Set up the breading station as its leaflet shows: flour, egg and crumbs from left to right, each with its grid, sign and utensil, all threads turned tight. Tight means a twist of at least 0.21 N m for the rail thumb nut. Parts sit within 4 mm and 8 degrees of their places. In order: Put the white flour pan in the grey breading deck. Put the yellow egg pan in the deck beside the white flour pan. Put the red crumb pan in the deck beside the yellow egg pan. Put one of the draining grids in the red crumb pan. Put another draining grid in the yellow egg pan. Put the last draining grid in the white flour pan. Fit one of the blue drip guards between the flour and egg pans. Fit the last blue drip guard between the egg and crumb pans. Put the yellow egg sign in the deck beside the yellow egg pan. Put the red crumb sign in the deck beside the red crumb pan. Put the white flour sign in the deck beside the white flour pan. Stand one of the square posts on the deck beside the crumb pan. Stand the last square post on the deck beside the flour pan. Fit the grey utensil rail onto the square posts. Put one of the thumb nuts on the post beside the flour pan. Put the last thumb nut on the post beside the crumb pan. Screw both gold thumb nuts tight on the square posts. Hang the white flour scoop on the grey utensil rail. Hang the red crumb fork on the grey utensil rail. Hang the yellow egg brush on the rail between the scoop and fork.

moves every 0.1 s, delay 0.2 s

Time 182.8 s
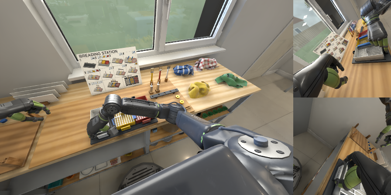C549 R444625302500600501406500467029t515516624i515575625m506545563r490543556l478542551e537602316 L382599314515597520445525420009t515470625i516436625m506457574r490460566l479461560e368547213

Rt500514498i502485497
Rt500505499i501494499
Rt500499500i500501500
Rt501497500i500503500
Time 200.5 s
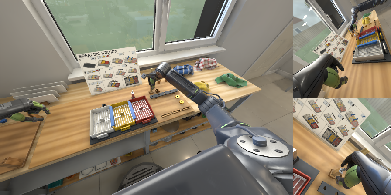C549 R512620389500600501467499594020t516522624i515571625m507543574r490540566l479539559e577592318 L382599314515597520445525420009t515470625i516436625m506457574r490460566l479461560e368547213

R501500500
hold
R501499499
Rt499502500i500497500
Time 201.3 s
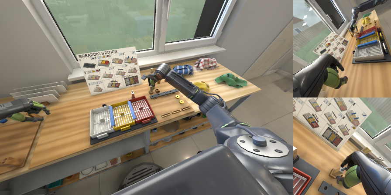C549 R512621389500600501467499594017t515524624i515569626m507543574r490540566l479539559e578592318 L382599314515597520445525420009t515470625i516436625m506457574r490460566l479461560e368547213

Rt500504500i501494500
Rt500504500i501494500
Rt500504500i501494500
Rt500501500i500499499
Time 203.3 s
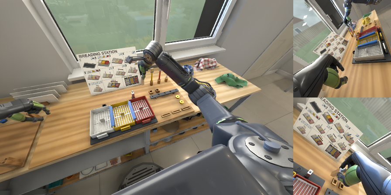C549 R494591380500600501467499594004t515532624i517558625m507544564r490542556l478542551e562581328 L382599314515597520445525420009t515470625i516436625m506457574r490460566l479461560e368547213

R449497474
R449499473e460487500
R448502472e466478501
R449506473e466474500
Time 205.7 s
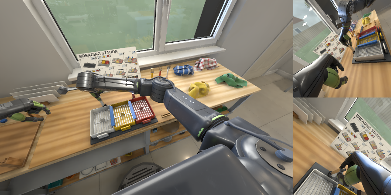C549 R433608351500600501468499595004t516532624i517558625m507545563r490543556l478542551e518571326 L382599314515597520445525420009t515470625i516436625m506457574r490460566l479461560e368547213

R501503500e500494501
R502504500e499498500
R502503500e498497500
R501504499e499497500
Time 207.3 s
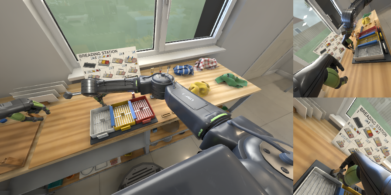C549 R433616352501600500468500595004t516532624i517558625m507545563r490543556l478542551e518566327 L382598314515597520445525420009t515470625i516436625m506457574r490460566l479461560e368547213

hold
R501499500
hold
R501499499
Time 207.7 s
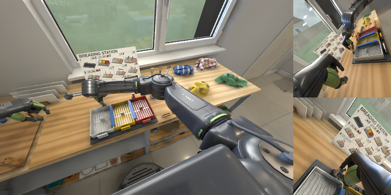C549 R432617352501600500468500595004t516532624i517558625m507545563r490543556l478542551e518566327 L382598314515597520445525420009t515470625i516436625m506457574r490460566l479461560e368547213

hold
hold
hold
hold
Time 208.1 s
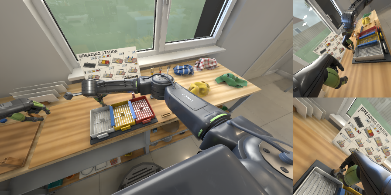C549 R432617352501600500468500595004t516532624i517558625m507545563r490543556l478542551e518566327 L382599314515597520445525420009t515470625i516436625m506457574r490460566l479461560e368547213

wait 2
R502500499t501508498i501491497 L501498499500500501500
R502501499t500501500i500499500 L501497499500500502500
Rt500498500i500502500
Rt500496500i500504500
Rt500489500i500512499m500500502r500499502l500499501
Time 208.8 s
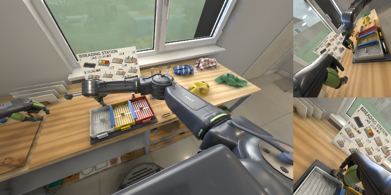C549 R433617352501600500468500595006t516531624i516559626m507545563r490543556l478542551e518566327 L382598314513597520444524420009t515470625i516436625m506457574r490460566l479461560e368547213

R501496499t500489500i499515499m500499505r500499504l501497503
R503484500t500494500i499510500m500500506l501498505
R508471502m499500506r500499506l500499503
R524467507i499500500m499500505l500500502
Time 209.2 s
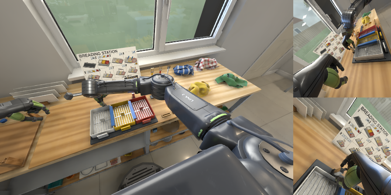C549 R433617352501600500468500595023t516521624i516572625m507544567r490542559l479539553e518566327 L382598314513597520445524420009t515470625i516436625m506457574r490460566l479461560e368547213

R541470512m500499504r500499505l500500502
R553479516m500500502r500500502e547491516
R557487518t499500500m500500502r500500502l501500502e553493513
R559493518m500500501l501500502e555495509
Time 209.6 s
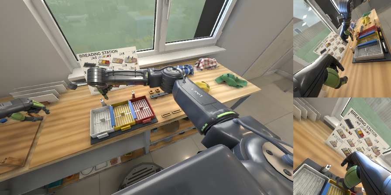C549 R445604356501600501468500595023t516520624i515574625m506544573r490540565l478539557e528562331 L382598314514597520445524420009t515470625i516436625m506457574r490460566l479461560e368547213

R560496518
R560498517l500500501
R559499517l500500501
R558500518e552498491
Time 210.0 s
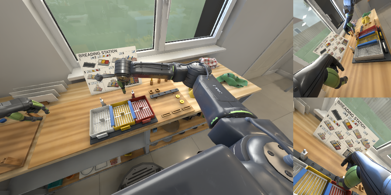C549 R470601363501600501468499595023t515520624i515574625m506544574r490540566l479539559e552559335 L382597314513597520445524420009t515470625i516436625m506457574r490460566l479461560e368547212

R559501518e552497487
R560503518500500500500e551499483
R560505518e548500480
R558507517e544499478
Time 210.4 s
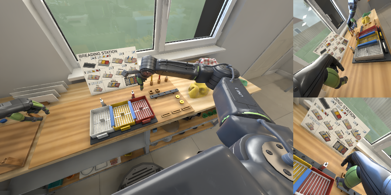C549 R496602371501600501468500595023t515520624i515574625m506544574r490540566l478539560e576559331 L382598314513597520445524420009t515470625i516436625m506457574r490460566l479461560e368547212

R557512517
R555519517
R551524516
R541531512
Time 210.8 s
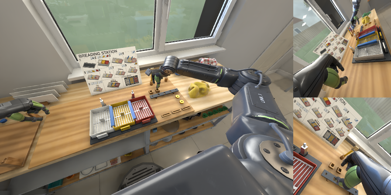C549 R521607378501600501468500595023t515520624i515574625m506544574r490540566l478539560e595559321 L381598314513597520445524420009t515470625i516436625m506457574r490460566l479461560e367547213

R530534508
R517531504
R508526501
R502514500
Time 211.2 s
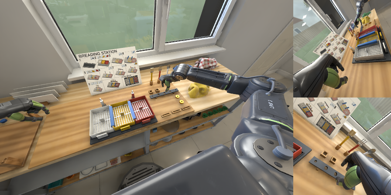C549 R537620383501600500468500595023t515520624i515574625m506544574r490540566l478539560e604562313 L381598314513597520445524420009t515470625i516436625m506457574r490460566l479461560e367547213

hold
hold
hold
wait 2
R499499500
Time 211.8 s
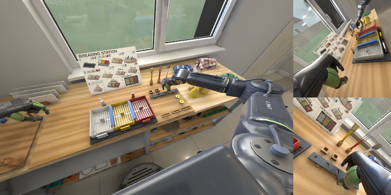C549 R538626383501600500468500595023t515520624i515574625m506544574r490540566l478539560e604564312 L381598314513597520445524420009t515470625i516436625m506457574r490460566l479461560e367547213

hold
hold
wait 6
R501503499500499501500t500497500i500502500
R501507499
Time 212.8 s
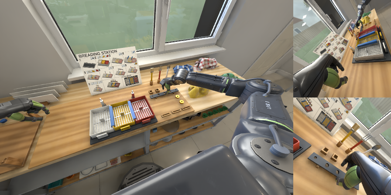C549 R537626383501600500468500595023t515520624i515574625m506544574r490540566l478539560e604564313 L381598314513597520445524420009t515470625i516436625m506457574r490460566l479461560e367547213

R501510499i500502500
R500510499501500500500
R500507499
R500505499
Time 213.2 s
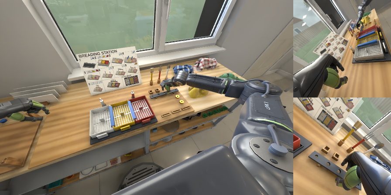C549 R537629383501600501467500594027t515518624i515576625m506544574r490540566l478539560e604565312 L381598314513597520445524420009t515470625i516436625m506457574r490460566l479461560e367547213

R500503499
R501502499
Re500496501
hold
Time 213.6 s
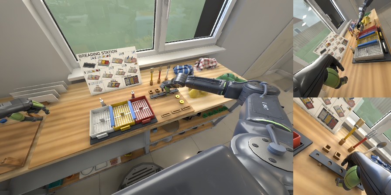C549 R537632383501600501467499594027t515518624i515576625m506544574r490540566l478539560e603567313 L381598314513597520445524420009t515470625i516436625m506457574r490460566l479461560e367547213

R500498500
hold
Rt500505500i500495500
hold
hold
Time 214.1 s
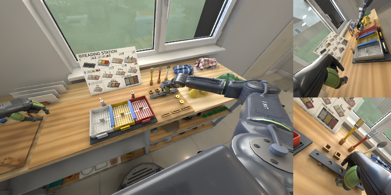C549 R537632383501600501467499595027t515518624i515576625m506544574r490540566l478539560e603566313 L381598314513597520445524420009t515470625i516436625m506457574r490460566l479461560e367547213

Rt500503500i500496500
Rt500503500i500496500
Ri500496500
Rt500503500i500496500
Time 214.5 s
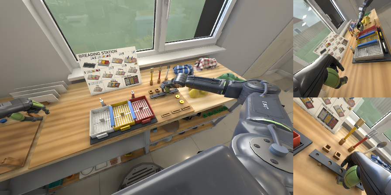C549 R537632384501600501467499595019t515523624i515570625m506544574r490540566l478539560e603566313 L381598314513597520445524420009t515470625i516436625m506457574r490460566l479461560e367547213

Rt500503500i500495500
Rt500503500i500495500
Rt500499500i500499500
Rt501504499i501495498m500500499r500500498l500500499
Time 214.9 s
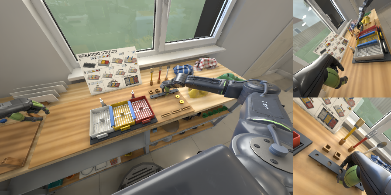C549 R537632384501600501467499594014t515526624i515566626m506544574r490540566l478539560e603566313 L381598314513597520445524420009t515470625i516436625m506457574r490460566l479461560e367547213

Rt501507499i501492498m500500497r500500497l501500497
Ri501493498r500500497
Rt500508499m500500497r500500497l501501497
R500497499m500500497r500500497
R500488499m500500497r500500497l501501498
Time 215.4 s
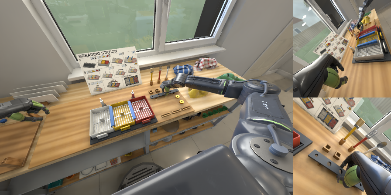C549 R537632384501600501467499594013t515526624i515565625m506544572r490540564l479539557e603566313 L381598314513597520445524420009t515470625i516436625m506457574r490460566l479461560e367547213

R499477499m500500497r500500497l500500498
R496466498
R489458496m500500497r500501497l500500498
R478455493
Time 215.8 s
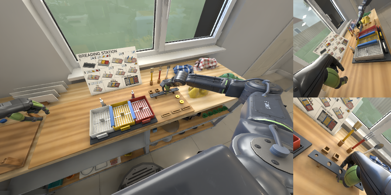C549 R537627383501600501467499595013t515527624i515565625m507544568r490540560l479540554e604564313 L381598314513597520445524420009t515470625i516436625m506457574r490460566l479461560e367547212

R467458489
R458467486t501507498m500501498r500501499l500501499
R453475485e471494522
R449483483e466495523
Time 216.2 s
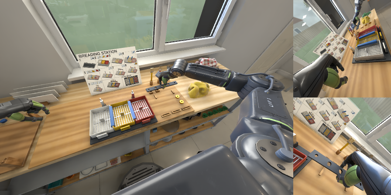C549 R527609381500600501467499594013t515527624i515565625m507544565r490541558l479540552e601560316 L381598314513597520445524420009t515470625i516436625m506457574r490460566l479461560e367547213

R447489482e460497523
R446494482
R447496483
R447498483
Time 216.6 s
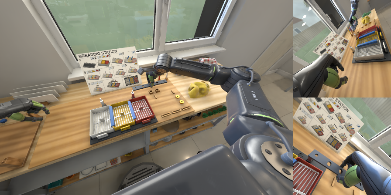C549 R505602374500600501467499595014t515527624i515565625m507545564r490542557l478541552e587559326 L381598314513597520445524420009t515470625i516436625m506457574r490460566l479461560e367547213

R448498483
R448499482500500501500e451500509
R449499483e449497506
R455500485
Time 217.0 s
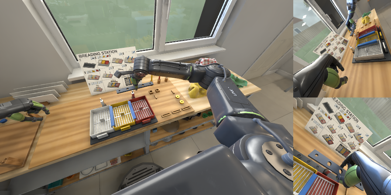C549 R482601367501600501468499595014t515527624i515565625m507545563r490542557l478541552e566560333 L381598314513597520445524420009t515470625i516436625m506457574r490460566l479461560e368547212

R461502486
R472506490
R482509493
R492506497
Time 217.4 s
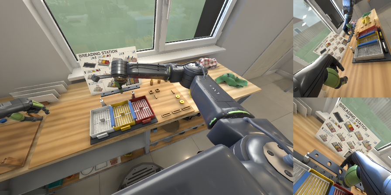C549 R461601361500600501468499595014t515527624i515565625m507545563r490542557l478541552e547560335 L382598314513597520445524420009t515470625i516436625m506457574r490460566l479461560e368547212

hold
hold
hold
hold
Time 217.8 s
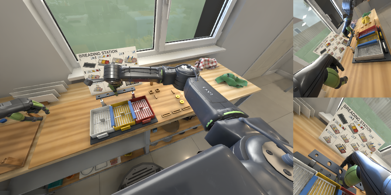C549 R456604360500600501468499595014t515527624i515565625m507545563r490542557l478541552e541561334 L382598314513597520445524420009t515470625i516436625m506457574r490460566l479461560e368547212

hold
R502499499
hold
hold
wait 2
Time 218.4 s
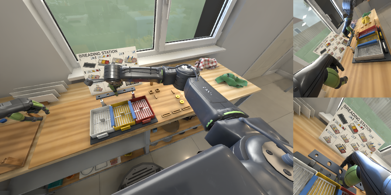C549 R456604360500600501468499595014t515527624i515565625m507545563r490542557l478541552e542561334 L382598314513597520445524420009t515470625i516436625m506457574r490460566l479461560e368547212

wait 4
R501499500
R501501501
R501503501500500499500
R501504501
R501505500
R501505499
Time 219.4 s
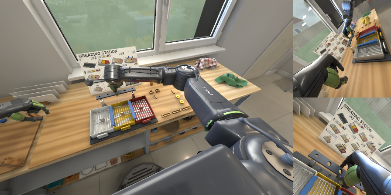C549 R456605360500600501468499595014t515527624i515565625m507545563r490542557l478541552e541562334 L382598314513597520445524420009t515470625i516436625m506457574r490460566l479461560e368547212

R501504499
R501504499
R501505499
R501505499
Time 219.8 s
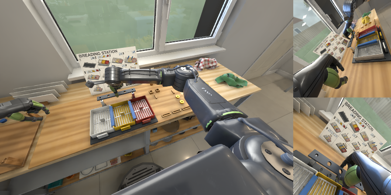C549 R456608360501600501468499595014t515527624i515565625m507545563r490542557l478541552e541563334 L382598314513597520445524420009t515470625i516436625m506457574r490460566l479461560e368547212

R501504499
R502504499
R502504500
R501504500
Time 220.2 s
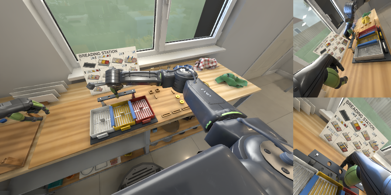C549 R456610360501600501468499595014t515527624i515565625m507545563r490542557l478541552e541565334 L382598314513597520445524420009t515470625i516436625m506457574r490460566l479461560e368547212

R501505499
R501503499
Re499498500
hold
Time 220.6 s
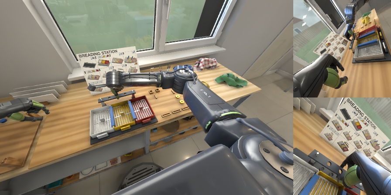C549 R456613360501600501468499595014t515527624i515565625m507545563r490542557l478541552e541566333 L382598314513597520445524420009t515470625i516436625m506457574r490460566l479461560e368547212

L501499500
Rr500501499
R502501499t500503499i500497499
Rt500499500i500501500r500499500
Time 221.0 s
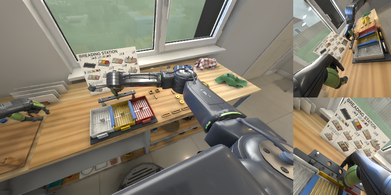C549 R456613361501600501468499595014t515527624i515565625m507545563r490542557l478541552e541566333 L382598314513597520445524420009t515470625i516436625m506457574r490460566l479461560e368547213

Rt500498500i500502500r500499501
Rt500496500i500504500
Rt500492500i500509500m500499503r500499502l500499502
Rm500500506r500499504l501498503
Rm500500506l500499505
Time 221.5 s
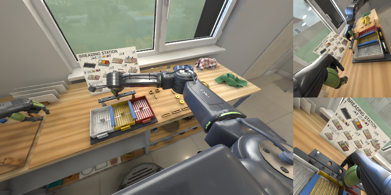C549 R456614360501600501468499595017t515524624i515568625m507545563r490542557l478541552e541566333 L382598314513597520445524420009t515470625i516436625m506457574r490460566l479461560e368547213

Rm500500506
R501498500m500499505r500500502l500500502
Rr500500502l501500502
Rr500500502
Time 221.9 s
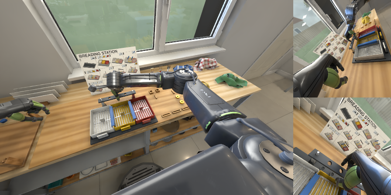C549 R456614360501600501468499595028t515518624i515576625m507544571r490541561l478539556e541566333 L382598314513597520445524420009t515470625i516436625m506457574r490460566l479461560e368547213

Rr500500502l500500502
R501492499r500500502
R501483499r500500502l500500501
R501476499
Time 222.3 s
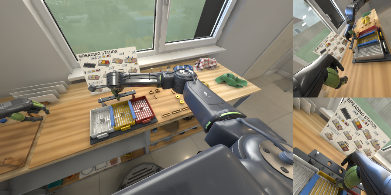C549 R456614360501600501468499595027t515517624i515576625m507543574r490541564l479539558e541566333 L382598314513597520445524420009t515470625i516436625m506457574r490460566l479461560e368547213

R501473500
R502479500
R501490499
hold
